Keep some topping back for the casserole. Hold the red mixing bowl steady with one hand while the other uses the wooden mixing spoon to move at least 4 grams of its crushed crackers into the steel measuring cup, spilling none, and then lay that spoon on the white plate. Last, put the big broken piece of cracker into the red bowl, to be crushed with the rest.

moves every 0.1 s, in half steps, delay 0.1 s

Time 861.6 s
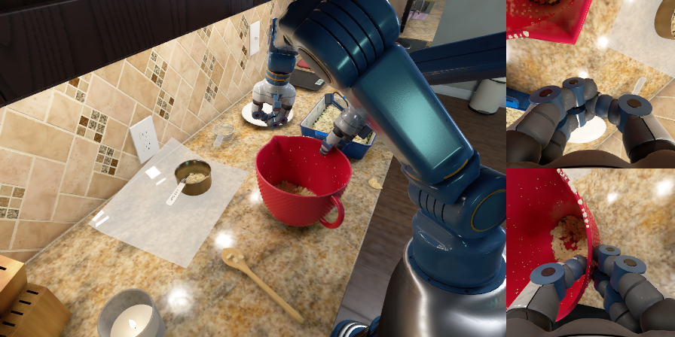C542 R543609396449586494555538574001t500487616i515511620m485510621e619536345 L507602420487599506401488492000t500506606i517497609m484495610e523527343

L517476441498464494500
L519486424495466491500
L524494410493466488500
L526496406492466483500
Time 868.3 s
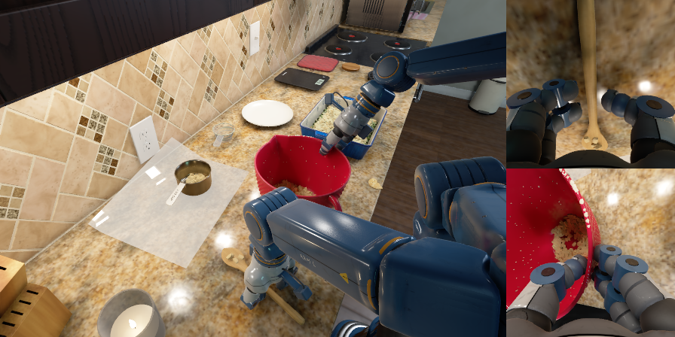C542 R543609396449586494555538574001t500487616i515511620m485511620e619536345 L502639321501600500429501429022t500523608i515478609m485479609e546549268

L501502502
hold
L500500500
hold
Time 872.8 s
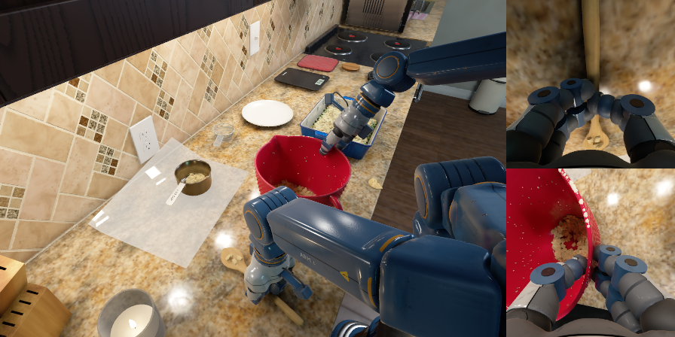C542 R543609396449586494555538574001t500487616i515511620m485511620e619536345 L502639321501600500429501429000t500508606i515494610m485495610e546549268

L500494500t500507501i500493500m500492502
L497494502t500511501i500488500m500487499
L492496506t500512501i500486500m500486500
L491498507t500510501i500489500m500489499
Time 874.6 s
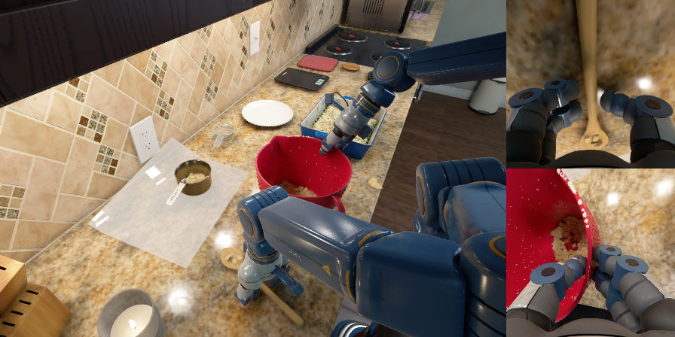C542 R543609396449586494555538574001t500487616i515511619m485511620e619536345 L499641323499600500429500429019t500521608i515480610m485480610e542550270

Lt500495500i500507501m500505500
Lt500495500i500507502m500506501
Lt500495500i500507501m500507502
Lt500499500i500502499m500507502
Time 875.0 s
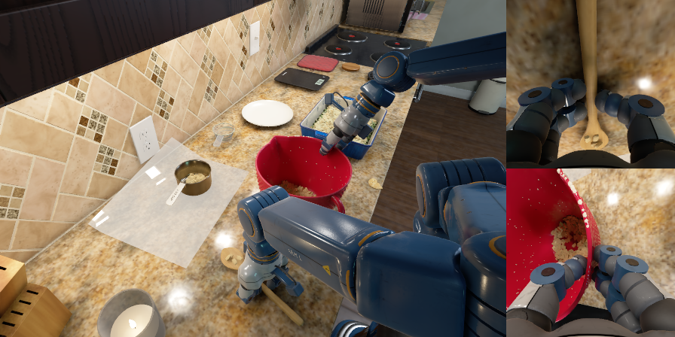C542 R543609396449586494555538574001t500487616i515511619m485511620e619536345 L499641323499600500429500429007t500516608i515487612m485485610e542550270

Lm500507500
Lt500498498i500503498m500502498
Lt500495497i500504499m500501497
Lm500501497
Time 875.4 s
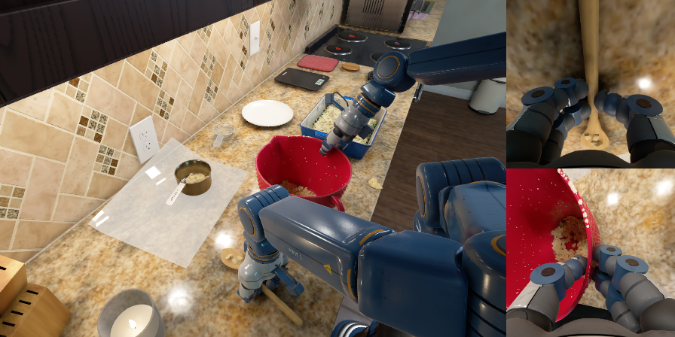C542 R543609396449586494555538574001t500487616i515511619m485511620e619536345 L499640324499600500429500430003t500515609i515489611m485490612e542549270

Lt500496498i500502499m500502497
hold
hold
hold
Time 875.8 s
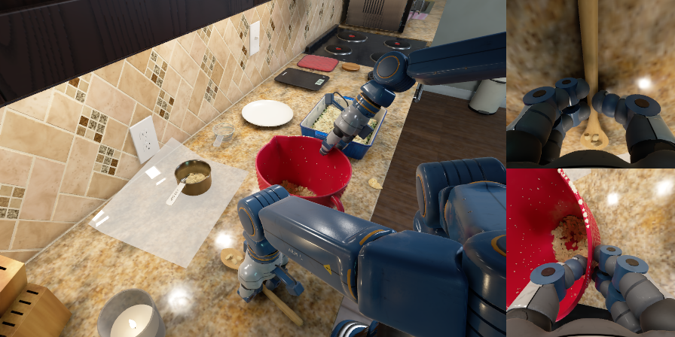C542 R543609396449586494555538574001t500487616i515511619m485511620e619536345 L499640323499600500429500429001t500513608i515489612m485489611e542549270

hold
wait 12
L501500502
hold
L500500500
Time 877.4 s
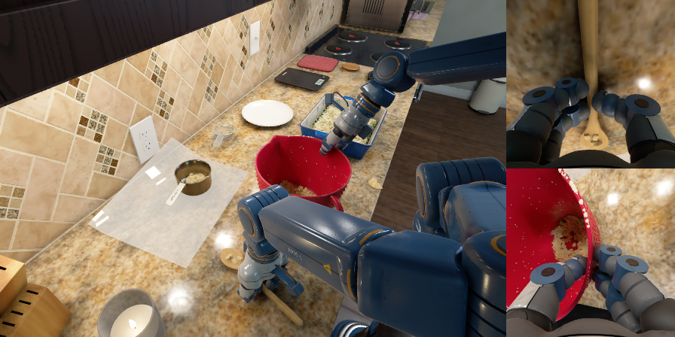C542 R543609396449586494555538574001t500487616i515511619m485511620e619536345 L499640323499600500429500429002t500513608i515489612m485489611e542549270

L500498500
L500496500
L500492500
L502488499i500504499m500504498
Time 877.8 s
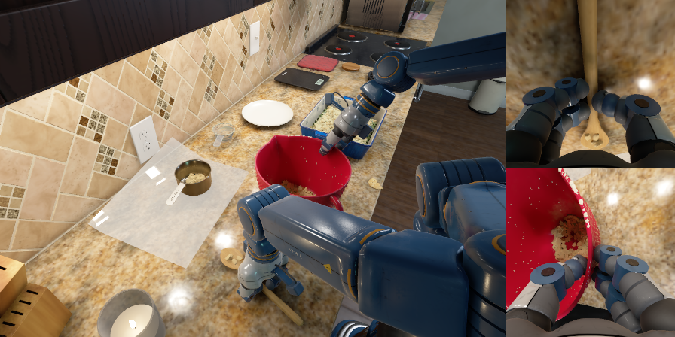C542 R543609396449586494555538574001t500487616i515511619m485511620e619536345 L499640323499600500429500429002t500513608i515489612m485489611e542549270

Ri500496499m500498499
Lt500496497m500505497
hold
Li500504498m500505497
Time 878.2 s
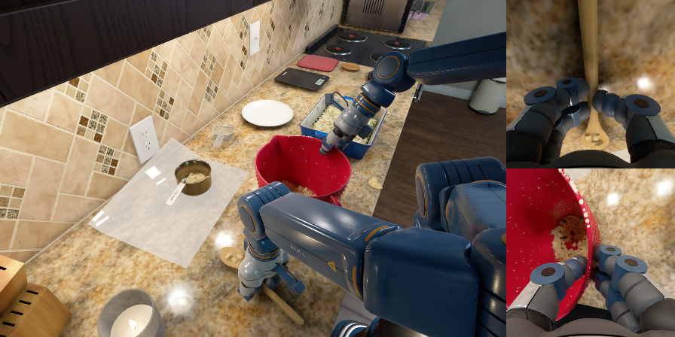C542 R543609396449586494555538574001t500487616i515511620m485511620e619536345 L500638323499600500429500429001t500513608i515490612m484489611e543548270

hold
hold
L500478500502500499500
L500456503505502496500
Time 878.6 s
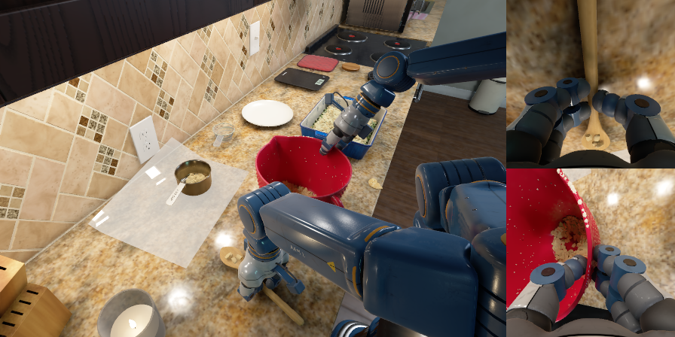C542 R543609396449586494555538574001t500487616i515511620m485511620e619536345 L499638323499600500429500429001t500513608i515490613m484490611e543548270

L503440508505502496500e522486496
L507430512502502496500e523480500
L509422515501504494500
L510420520
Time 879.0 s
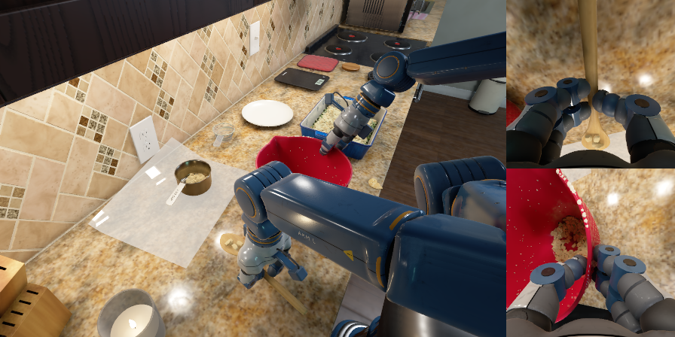C542 R543609396449586494555538574001t500487616i515510620m485511620e619536345 L500626325502600503428503430001t500513608i515490613m484490611e548545270

L510420523499504496500
L513420523499504496500
L518424529499504496500
L523432536499504496500
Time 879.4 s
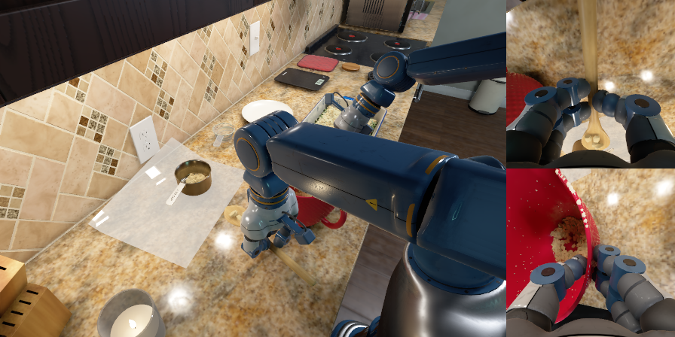C542 R543609396449586494555538574001t500487616i515510620m485511620e619536345 L503608329505600502426505433001t500513608i515490613m484490611e551537273

L531446547498502494500e494478522
L539462556496502495500
L545478564498504497500
L547492567498504497500
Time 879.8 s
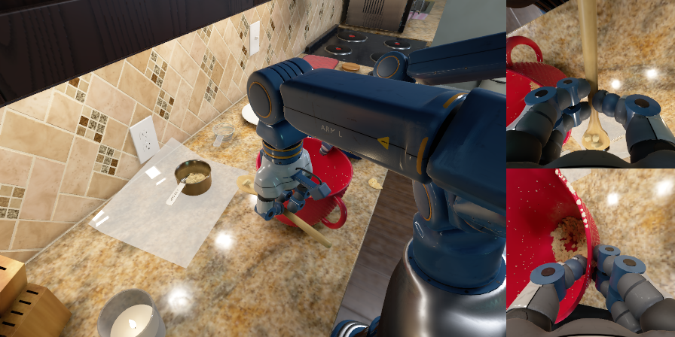C542 R543609396449586494555538574001t500487616i515510620m485511620e619536345 L509596339508600500425506434001t500513608i515490613m484490611e551532278

L546498566
L548500564498502497500
L549500566
L549500566498502497500
